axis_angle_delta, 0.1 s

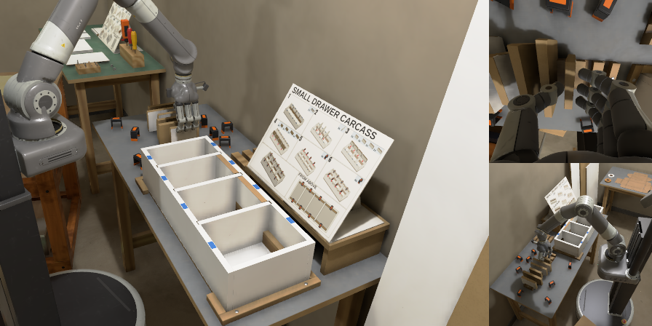R 593 -3 106, 1 4 -100, -29 -96 -4, 23, tips 0 -24 176, 30 22 178, 0 22 178, -30 22 178. Base. Camera -378 -1221 835, 64 58 -50, 69 -72 5

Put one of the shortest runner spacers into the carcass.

position: 0.0 0.0 -1.0; rotation: -0.13 -0.99 -0.07 0.1; gripper: 1.4; thumb: 0.0 0.5 0.0; index: 0.0 -0.4 0.0; middle: 0.0 -0.5 0.0; ring: 0.0 -0.5 0.0
base: 0.0 0.0 0.0
